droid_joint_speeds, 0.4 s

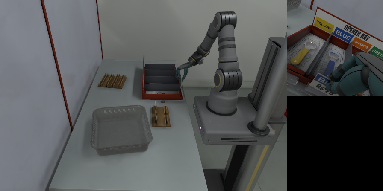R joints 81 25 -3 118 54 58 -107, 221 -298 56, 9 32 -94, 99 -17 3, 0, tips 12 33 105, 20 43 106, 5 45 105. Torso joints 569. Base. Camera 432 897 731, 1 -83 -55, -100 -2 0

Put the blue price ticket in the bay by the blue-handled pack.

[0.02, -0.15, 0.06, 0.28, 0.21, -0.30, -0.38, 1.00, 0.000, 0.000, 0.000, 0.000, 0.000, 0.000, 0.000, 0.000, 0.000, 0.000, 0.000, 0.000, 0.000]
